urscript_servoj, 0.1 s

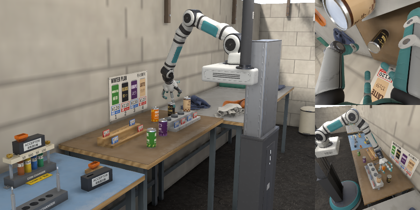R joints 14 60 93 90 -34 -132, 650 -286 173, 24 -63 -74, 94 35 0, 77, tips 0 -47 147, 113 -37 129, 27 37 147, -27 38 146, -112 -36 130. Torso joints 913. Base. Camera -679 1888 656, 54 -81 -21, -83 -56 0
servoj([0.2380, 1.0472, 1.6218, 1.5706, -0.5890, -2.3066])
rq_move(130)
set_thumb([0.000, -0.047, 0.147])
set_index([0.113, -0.037, 0.129])
set_middle([0.027, 0.037, 0.147])
set_ring([-0.027, 0.038, 0.146])
set_little([-0.112, -0.036, 0.130])
set_torso([0.913])
set_base([0.000, 0.000, 0.0000])

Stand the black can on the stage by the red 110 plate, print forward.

servoj([0.2344, 1.1232, 1.5049, 1.6991, -0.6012, -2.4096])
set_middle([0.028, 0.037, 0.146])
set_little([-0.114, -0.037, 0.128])
set_base([0.000, 0.000, 0.0001])
